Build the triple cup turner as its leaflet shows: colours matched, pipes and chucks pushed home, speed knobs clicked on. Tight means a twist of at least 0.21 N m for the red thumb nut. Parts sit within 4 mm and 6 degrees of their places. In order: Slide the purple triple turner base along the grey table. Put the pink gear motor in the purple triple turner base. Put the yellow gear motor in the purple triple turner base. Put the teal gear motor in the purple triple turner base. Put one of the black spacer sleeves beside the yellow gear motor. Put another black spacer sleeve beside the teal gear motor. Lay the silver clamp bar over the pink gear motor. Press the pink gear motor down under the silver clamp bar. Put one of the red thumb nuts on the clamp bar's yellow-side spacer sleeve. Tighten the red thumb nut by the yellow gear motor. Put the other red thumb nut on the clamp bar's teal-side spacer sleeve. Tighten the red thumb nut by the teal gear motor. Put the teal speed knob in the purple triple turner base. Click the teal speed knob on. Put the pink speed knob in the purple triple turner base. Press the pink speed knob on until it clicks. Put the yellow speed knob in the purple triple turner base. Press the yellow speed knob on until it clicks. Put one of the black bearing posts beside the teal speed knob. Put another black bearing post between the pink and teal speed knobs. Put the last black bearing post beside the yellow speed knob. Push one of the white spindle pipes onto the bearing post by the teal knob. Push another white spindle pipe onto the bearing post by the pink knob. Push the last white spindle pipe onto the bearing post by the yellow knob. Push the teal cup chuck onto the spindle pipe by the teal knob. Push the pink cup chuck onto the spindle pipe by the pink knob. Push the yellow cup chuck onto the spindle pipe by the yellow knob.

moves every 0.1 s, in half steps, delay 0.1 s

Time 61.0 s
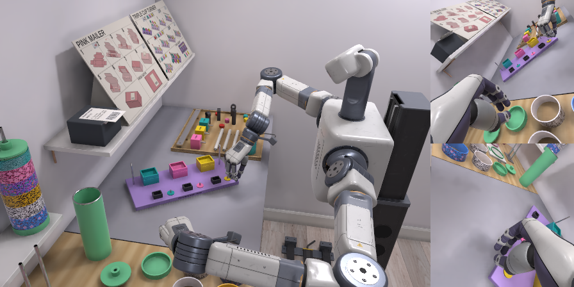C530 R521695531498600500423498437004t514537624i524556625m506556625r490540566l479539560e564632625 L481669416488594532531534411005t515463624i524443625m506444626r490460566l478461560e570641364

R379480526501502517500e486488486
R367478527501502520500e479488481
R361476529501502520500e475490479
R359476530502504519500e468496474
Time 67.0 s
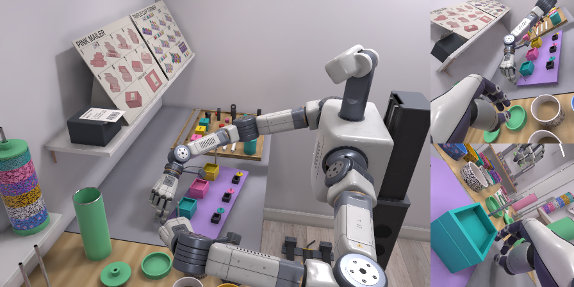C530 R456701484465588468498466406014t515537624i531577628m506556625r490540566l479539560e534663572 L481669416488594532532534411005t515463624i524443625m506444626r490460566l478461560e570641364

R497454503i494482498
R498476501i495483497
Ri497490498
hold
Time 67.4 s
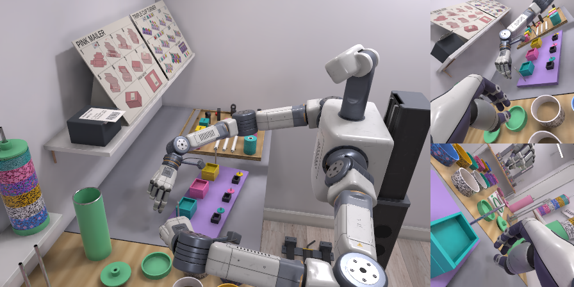C530 R455695485465588468498466406005t515537624i524558626m506556625r490540566l479539560e533659573 L481669416488594532531534411005t515463624i524443625m506444626r490460566l478461560e570641364

hold
R502498519502500499500t500488500i500512500m500513500
R509498542503500497500t500476500i500522500m500524500
R514494577505502496500t500472500i500527500m500526500
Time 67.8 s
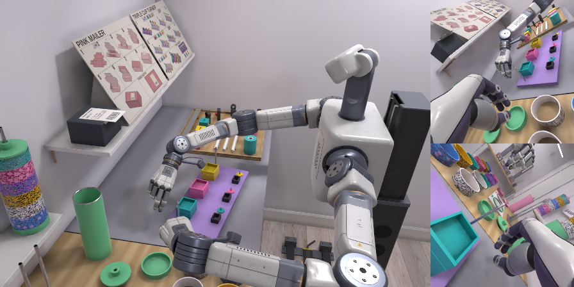C530 R456695488466589469498466406026t515527625i524568626m506568625r490540566l479539560e534659576 L481669416488594532531534411005t515463624i524443625m506444626r490460566l478461560e570641364

R522494603509502495500m500518500e524486586
R524492627511504494500e533480600
R529492639511504494500e538476603
R530492644509504492500
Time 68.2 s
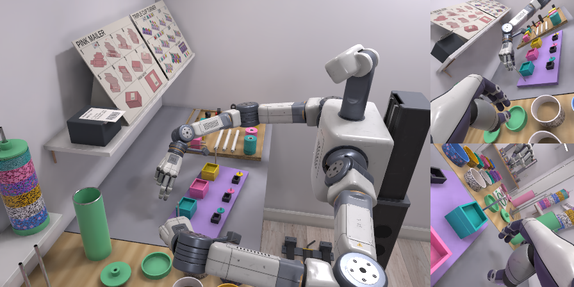C530 R460694510468591475495472404063t515507624i524586626m506586625r490540566l479539560e539656594 L481669416488594532531534411005t515463624i524443625m506444626r490460566l478461560e570641364

R530492644511504491500
R528492645511504491500e550482580
R527492643512504493500e550478573
R528490645512504493500e554480569
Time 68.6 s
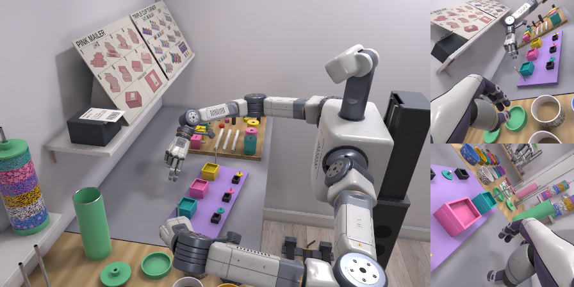C530 R466692538471594482491479403064t515507624i524586626m506586625r490540566l479539560e549652610 L481669416488594532531534411005t515463624i524443625m506444626r490460566l478461560e570640364

R530492644512504493500e554482562
R530492646511504491500e554480557
R528492645511504491500e551478549
R528492645512504493500
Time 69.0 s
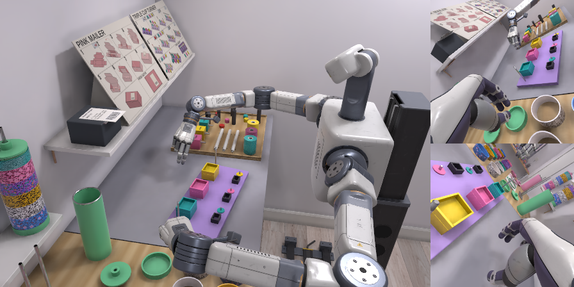C530 R472691565476596490487487402064t515507624i524586626m506586625r490540566l479539560e559649621 L481669416488594532531534411005t515463624i524443625m506444626r490460566l478461560e570641364

R528492645512504493500
R530492644512504493500
R527492643511506491500e533484525
R525492632511504494500e526482520
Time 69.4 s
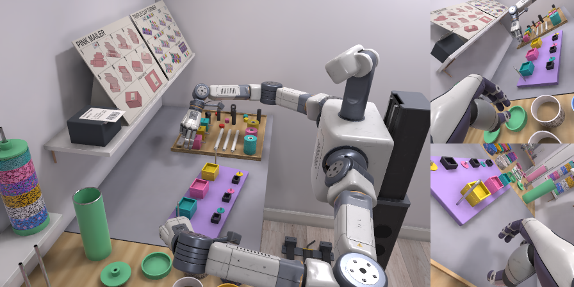C530 R477689593480598498484494401064t515507624i524586626m506586625r490540566l479539560e567647627 L481669416488594532531534411005t515463624i524443625m506444626r490460566l478461560e570641364

R522494612509504495500e517480514
R516496583507502496500
R512498555505502496500
R506500529
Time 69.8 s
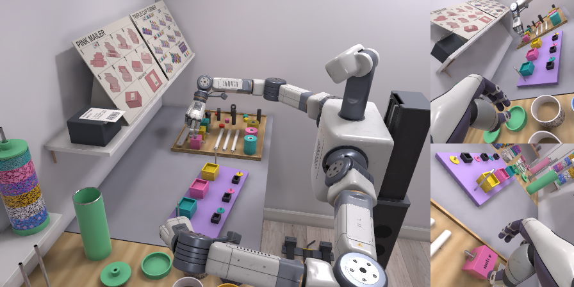C530 R481688610482598502482499402064t515507624i524586626m506586625r490540566l479539560e570644629 L481669416488594532531534411005t515463624i524443625m506444626r490460566l478461560e570641364

hold
hold
hold
R499512498
R499524498502500499500
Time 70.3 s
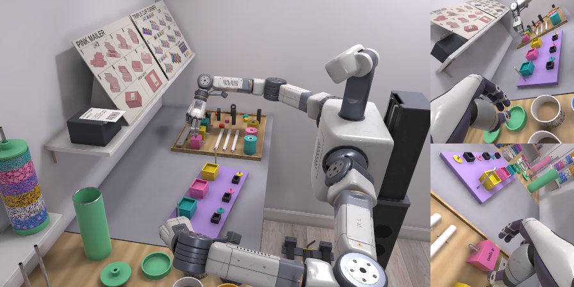C530 R481688612483598503482500402064t515507624i524586626m506586625r490540566l479539560e570644629 L481669416488594532531534411005t515463624i524443625m506444626r490460566l478461560e570641364

R500540500
R498544501
R500540500
R500528500
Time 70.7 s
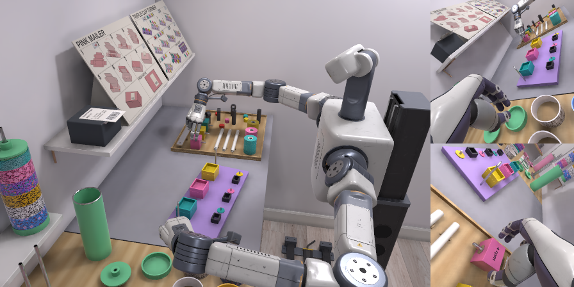C530 R481696612484599503482500402064t515507624i524586626m506586625r490540566l479539560e570647629 L481669416488594532531534411005t515463624i524443625m506444626r490460566l478461560e570641364

R500516500
hold
hold
hold
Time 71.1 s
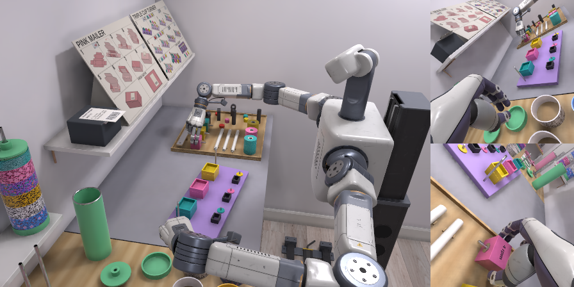C530 R481698612483599503482500402064t515507624i524586626m506586625r490540566l479539560e570648629 L481669416488594532531534411005t515463624i524443625m506444626r490460566l478461560e570641364

Rt500505500i500496500m500495500
hold
Rt500505500i500496500m500495500
Rt500504500i500495500m500495500
Rt500504500i500495500m500495500
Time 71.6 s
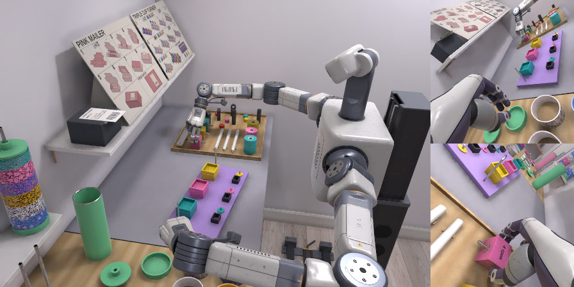C530 R481698612483599503482500402053t515512624i524581626m506580626r490540566l479539560e570648629 L481669416488594532531534411005t515463624i524443625m506444626r490460566l478461560e570641364

Rt500504500i500495500m500495500
Rt500499500i500498500m500501500
Rt501510499i499495499m500495499r500500499l500500499
Rt502522496i499491498m500490497r500500497l501500497
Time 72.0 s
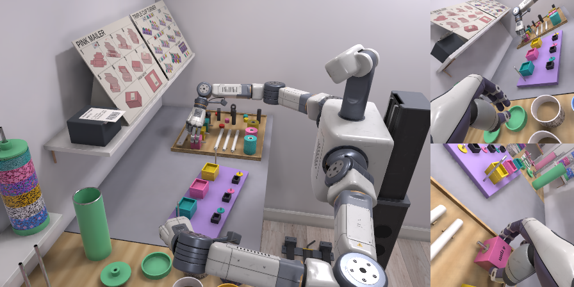C530 R481698612483599503482500402049t515513624i524578626m506578626r490540566l479539560e570648629 L481669416488594532531534411005t515463624i524443625m506444626r490460566l478461560e570641364

Rt502530494i499486498m500486496
R500498500r500500497l501501497
R500480500t502529493i498484497m499485496r500500497l501500497
R500460500r500500497l500500498
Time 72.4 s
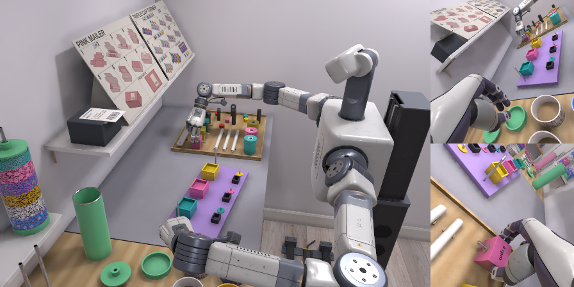C530 R481698612484599503482500402046t515516624i524577626m506577625r490540562l479540556e570648629 L481669416488594532531534411005t515463624i524443625m506444626r490460566l478461560e570641364

R500430500r500500497l500500498
R502418490501502502500e505466506
R505428452501504502500m500485496r500500497l500501498e510466510
R508450406500506500500
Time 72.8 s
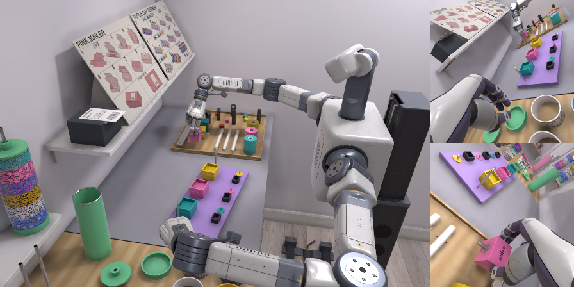C530 R481684610483598504481501402046t515516624i523577625m506577625r491540559l479540553e571642630 L481669416488594532531534411005t515463624i524443625m506444626r490460566l478461560e570640364

R510476370499506498500
R510486355499508498500i499485497r499501499l500501499
R512494353500508500500e489494493
R513496352500506500500e479494487
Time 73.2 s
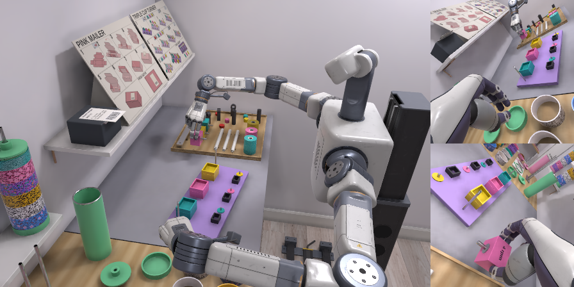C530 R483681584484599505476501403046t515516624i523577625m506577625r490541557l478541552e570641630 L481669416488594532531534411005t515463624i524443625m506444626r490460566l478461560e570641364

R512494353498506501500r500501499l500501499e468492480
R512496353497506500500e460494473
R512492353497506500500e451486465
R512494353500506500500t501529493r500502499e445484458
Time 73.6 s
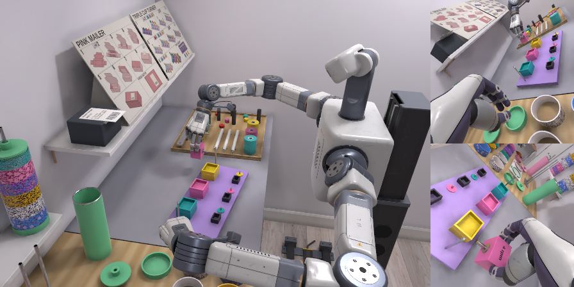C530 R485681557484599505473501404046t515516624i524577625m506577625r490541556l478542551e563639625 L481669416489594532531534411005t515463624i524443625m506444626r490460566l478461560e570640364

R513494352500506500500e437484448
R513494355500508500500e436484441
R510494370e441486440
R508498390498506501500e450488445
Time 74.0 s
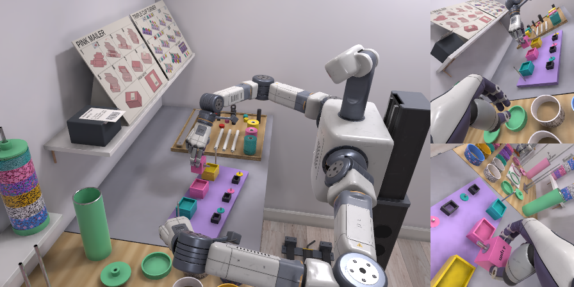C530 R487680530484599506468501405046t514516624i524577625m506577625r490543556l478542551e551636614 L481669416489594532531534411005t515463624i524443625m506444626r490460566l478461560e570641364

R506510425e467494460 Le500500500
R505520459
R503518487
hold
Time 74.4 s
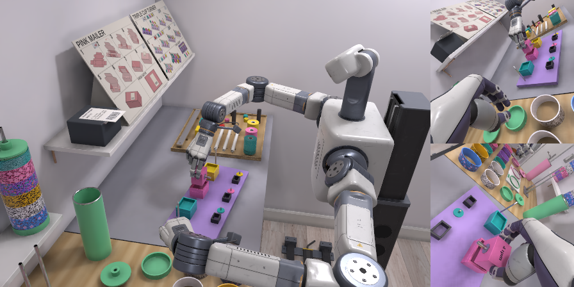C530 R488682519484599506467500406046t514516624i524577625m506577625r490543556l478542551e546636609 L481669416489594532532534411005t515463624i524443625m506444626r490460566l478461560e570641364

R500500500
hold
hold
R500510500499500498500
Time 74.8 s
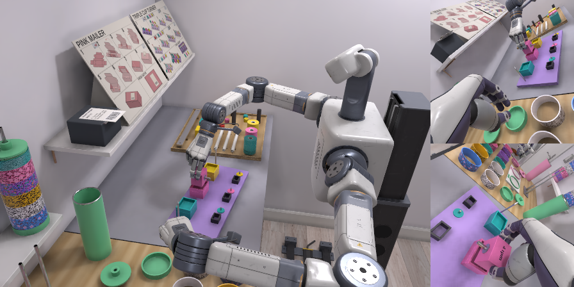C530 R488682519484598506467500406046t514516624i524577625m506577625r490543556l478542551e546636609 L481669416488594532531534411005t515463624i524443625m506444626r490460566l478461560e570641364

R500520500499500496500
R500530500
R500528500
R500520500
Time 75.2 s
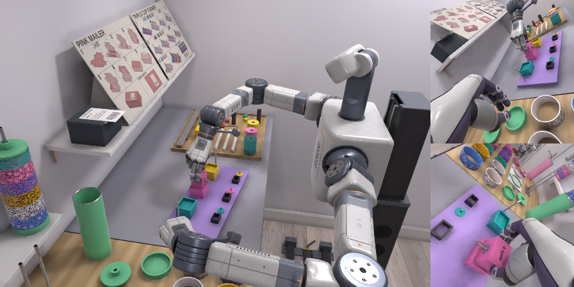C530 R488687519486599505467501406046t514516624i524577625m506577625r490543556l478542551e546639608 L481669416488594532531534411005t515463624i524443625m506444626r490460566l478461560e570641364

hold
hold
hold
Rt501515498i500492499m500492498
Rt500499500i500499500m500499500
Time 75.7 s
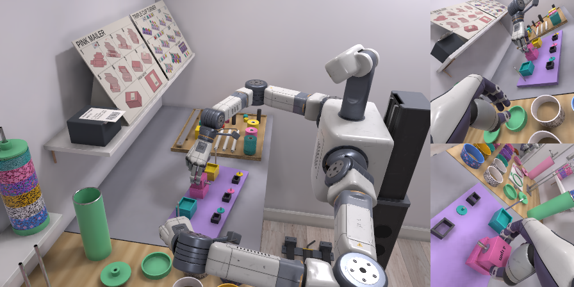C530 R488688519486599505467500406046t514516624i524577625m506577625r490543556l478542551e546640608 L481669416488594532531534411005t515463624i524443625m506444626r490460566l478461560e570641364

Rt500498500i500502500m500502500
Rt500497500i500504500m500504500
Rt500492500i500510500m500510500r500499502l500499501
Ri500508500m500508500r500497503l501498505
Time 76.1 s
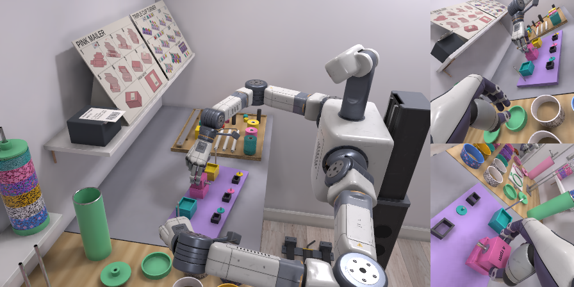C530 R488688519486599505467500406053t514512625i524580626m506580625r490543556l478542551e546640608 L481669416488594532531534411005t515463624i524443625m506444626r490460566l478461560e570641364

Rt501496500m500505500r500498506l500499503
Ri500501500r500499504l501498505
Rl500499504
Rt500501500r500500502
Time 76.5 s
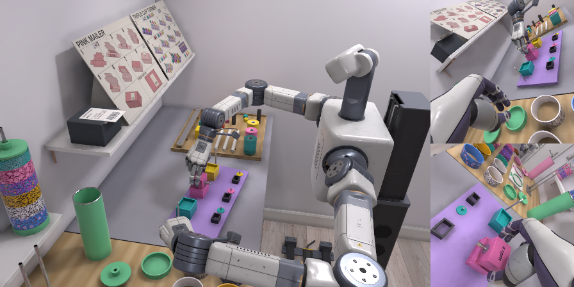C530 R488688519486599505467500406065t515506625i524587626m506587625r490540561l479540556e546640608 L481669416488594532531534411005t515463624i524443625m506444626r490460566l478461560e570641364

R500490500r500500502l500500502
R500472500r500500502
R500450510r500500502l501500501
R500436528r500500502
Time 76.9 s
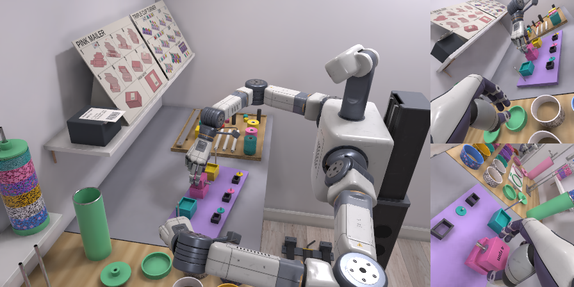C530 R488685519486599505467500406065t515507625i524587626m506587625r490540564l478539559e546638608 L481669416488594532531534411005t515463624i524443625m506444626r490460566l478461560e570641364

R499444565500498500500r500500502
R497472606500496500500e551496559
R496500637500494500500e568510571 Le500500500
R495512649500494500500e573514570
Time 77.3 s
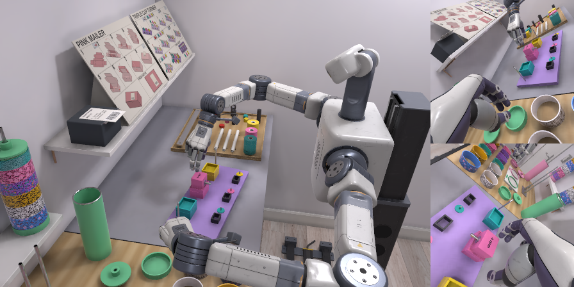C530 R488677533485599505468500405065t515507625i524587626m506587625r490540566l479539559e555636618 L481669416488594532531534411005t515463624i524443625m506444626r490460566l478461560e570639364

R496516650500494500500e569518559
R495512649500494500500
R495514649501494502500
R497514647501494502500
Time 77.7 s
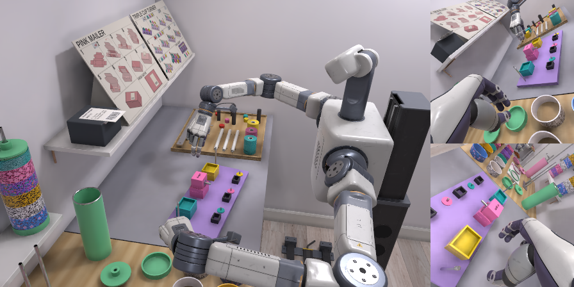C530 R487679561485599504472500404065t515507625i524587626m506587625r490540566l479539559e567640628 L481669416488594532531534411005t515463624i524443625m506444626r490460566l478461560e570641364

R495514649e546508527
R495514649500494500500e538504521
R497512647500494500500e527504514
R496512646503494500500e514504507
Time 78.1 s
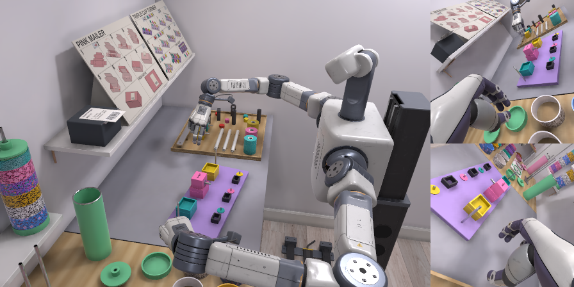C530 R486682589484599503476499403065t515507625i524587626m506587625r490540566l479539559e575641632 L481669416488594532531534411005t515463624i524443625m506444626r490460566l478461560e570641364

R497514647503494500500e504504502
R494514647503494500500e491498495
R495514639500494500500
R495510623
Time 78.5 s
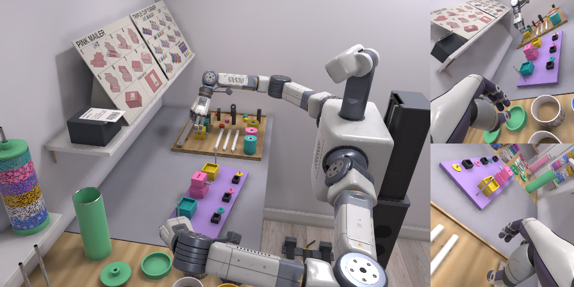C530 R486684617483599503479500402065t515507625i524587626m506587625r490540566l479539559e574642632 L481669416488594532531534411005t515463624i524443625m506444626r490460566l478461560e570641364

R496512596501496502500
R498520561
R498522530503498500500
R499514511
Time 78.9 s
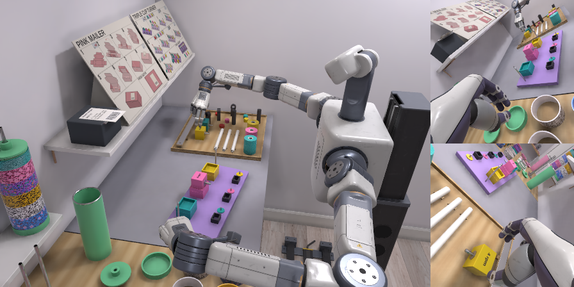C530 R485687633483598503482499402065t515507625i524587626m506587625r490540566l479539559e569643629 L481669416488594532531534411005t515463624i524443625m506444626r490460566l478461560e570641364

hold
hold
hold
R500512500
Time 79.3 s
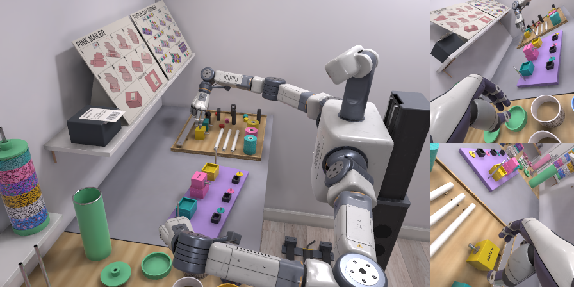C530 R485688634483598503482500402065t515507625i524587626m506587625r490540566l479539559e569643629 L481669416488594532531534411005t515463624i524443625m506444626r490460566l478461560e570641364

R500526500
R502540499
R499544498
R500540500
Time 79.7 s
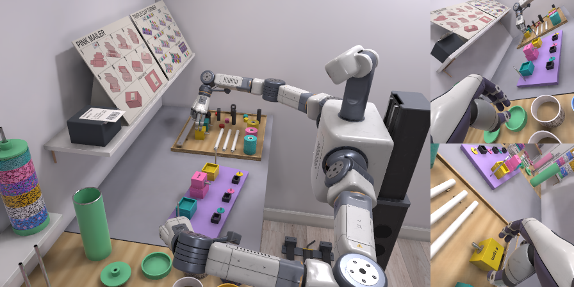C530 R485694634483598504482500402065t515507625i524587626m506587625r490540566l479539559e569646629 L481669416488594532531534411005t515463624i524443625m506444626r490460566l478461560e570641364

R500530500
R500516500
hold
hold
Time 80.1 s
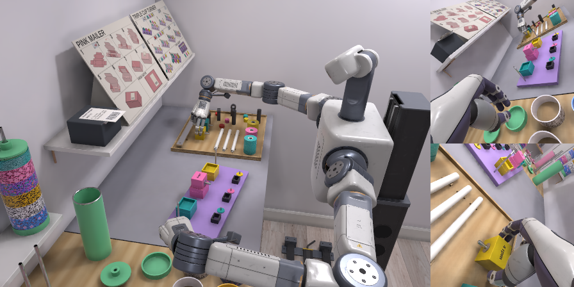C530 R485698634483598503482500402065t515507625i524587626m506587625r490540566l479539559e568647628 L481669416488594532531534411005t515463624i524443625m506444626r490460566l478461560e570641364

hold
Rt500504500i500496500m500495500
hold
Rt500504500i500496500m500495500
Rt500504500i500496500m500495500
Rt500504500i500495500m500495500
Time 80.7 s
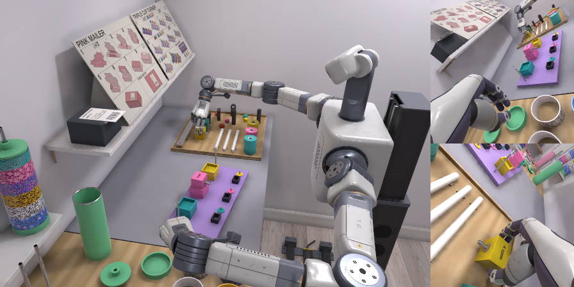C530 R485698634483598503482500402056t515511625i524583626m506581626r490540566l479539559e569647628 L481669416488594532531534411005t515463624i524443625m506444626r490460566l478461560e570641364

Rt500504500i500495500m500495500
Rt500504500i500495500m500501500
Rt500499500i500498500
Rt500510499i499495499m500494498r500500499l500500499
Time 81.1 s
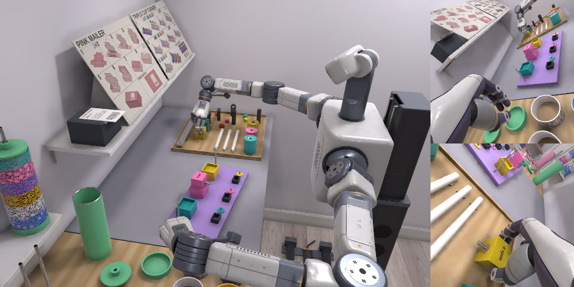C530 R485698634483598503482500402050t515513625i524578626m506579626r490540566l479539559e569647628 L481669416488594532531534411005t515463624i524443625m506444626r490460566l478461560e570641364

Rt501521496i499490498m500488497r500500497l500500497
Rt502530493i499486497m500485496
Rr500500497
R500488500t503530493i498485497m499485496r500500497l501501498
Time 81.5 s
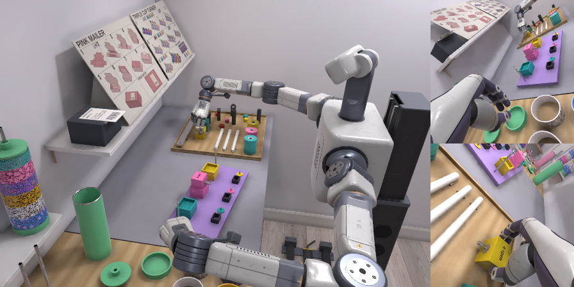C530 R485698634483598504482500402046t515515624i524577625m507577625r490540563l479539557e569647628 L481669416488594532531534411005t515463624i524443625m506444626r490460566l478461560e570641364

R502468499l501501498
R503446485500502500500r500500497l501501498e513472513
R505432459l500500498
R512428423500504500500r500501497l500500498
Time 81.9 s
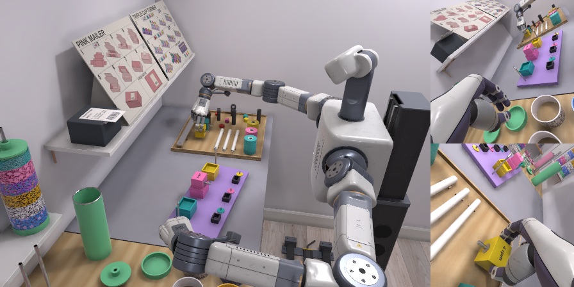C530 R485692633483598504481500402046t516515624i523577625m506576625r490540560l479540554e571644630 L481669416489594532531534411005t515463624i524443625m506444626r490460566l478461560e570641364

R518434387500506500500
R523444364500508500500l500501498
R524450353499508498500r499501498e531482516
R523450352497508500500
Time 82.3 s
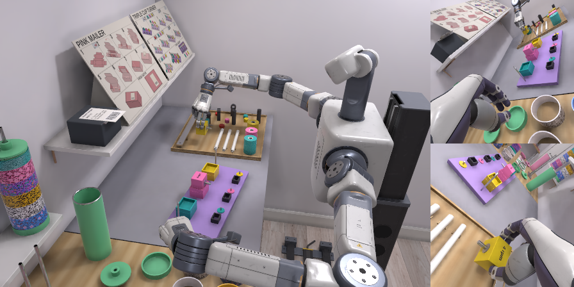C530 R489681612483598505477501403046t516515624i523577625m506576625r491541557l479541552e579641634 L481669416488594532531534411005t515463624i524443625m506444626r490460566l478461560e570641364

R522450353497506500500
R522450353498506501500t501530492i499485497r500502499
R523450352500508500500e478476489
R523450354500508500500e470474486
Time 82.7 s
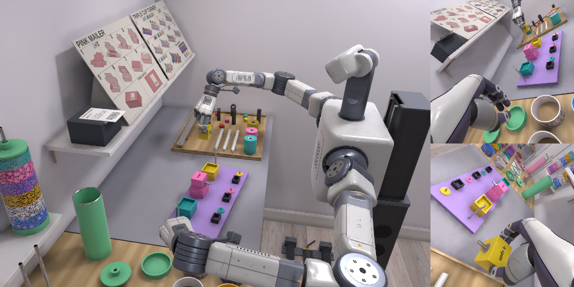C530 R493672584483598505473501404046t515516624i523577625m506576625r490543556l478541551e578637634 L481669416489594532531534411005t515463624i524443625m506444626r490460566l478461560e570641364

R524452356499508498500e459472479
R521468359497508500500e452474472
R520502370
R516544399500506500500
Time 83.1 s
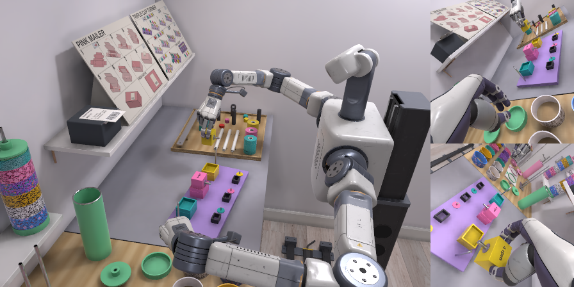C530 R497664558484598506468501405046t515516624i523577625m506577625r490543556l478541551e569632629 L481669416488594532531534411005t515463624i524443625m506444626r490460566l478461560e570641364

R510582446
R504592483
R501576502
R500544503
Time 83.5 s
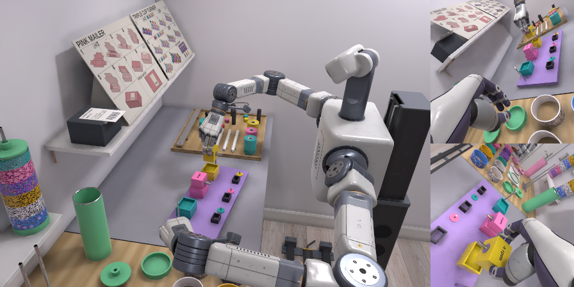C530 R499678548484599507466501406046t515516624i523577625m506577625r490543556l478541551e567638628 L481669416489594532531534411005t515463624i524443625m506444626r490460566l478461560e570641364

R500520500
hold
R500498500
hold
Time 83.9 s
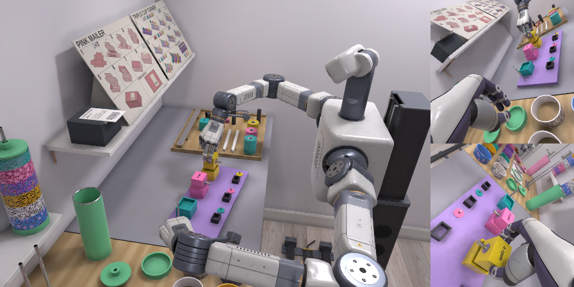C530 R499683548484598507466501406046t515516624i523577625m506577625r490543556l478541551e567640628 L481669416488594532531534411005t515463624i524443625m506444626r490460566l478461560e570641364

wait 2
R499500498498496501500
R497504500
R497512500498496501500
R498518501
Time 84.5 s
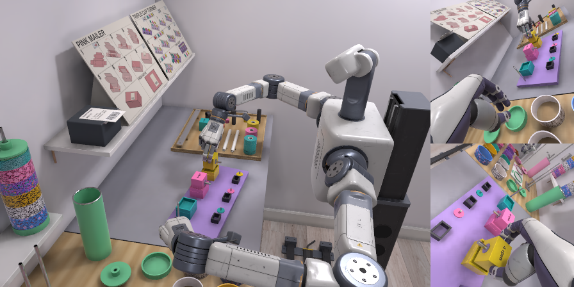C530 R498683548483598505468500405046t515516624i523577625m506577625r490543556l478541551e567640628 L481669416488594532531534411005t515463624i524443625m506444626r490460566l478461560e570641364

R500524500e499502498
R500526500
R500518500
Rt501529493
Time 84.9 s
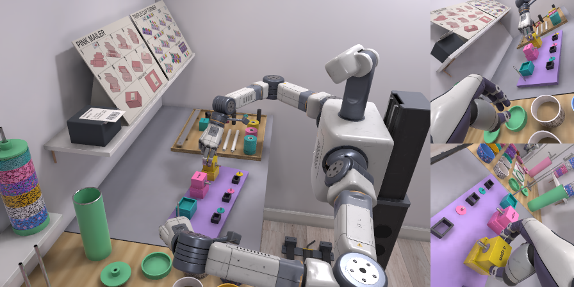C530 R498688548483598505468500405046t515516624i523577625m506577625r490543556l478541551e567641628 L481669416488594532531534411005t515463624i524443625m506444626r490460566l478461560e570641364

hold
hold
R502500499t500522495i500489498m500489497
Rt500508499i500496499m500496499
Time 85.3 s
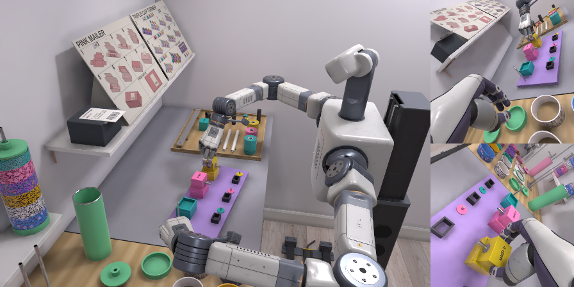C530 R498688548483598505468500405046t515515624i524577625m506577625r490543556l478541551e567641628 L481669416488594532531534411005t515463624i524443625m506444626r490460566l478461560e570641364

R500500500t500499500i500501500m500501500
Rt501497500i499504500m500503500
Rt500496500i499505500m500505500
Rt500494500i500507500m500507500r500498504l500500503
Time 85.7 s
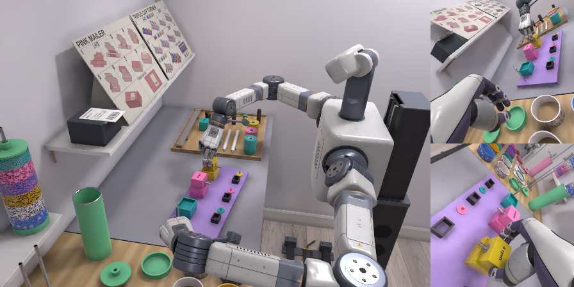C530 R498688548483598505468500405053t515512624i523580625m506580625r490543556l478541551e567641628 L481669416488594532531534411005t515463624i524443625m506444626r490460566l478461560e570641364

Rt500496500i501504500m500504500l500499503
Rt500499500i501501500r500498507l501498506
Rt500501500r500499504
Rr500500504l500500503
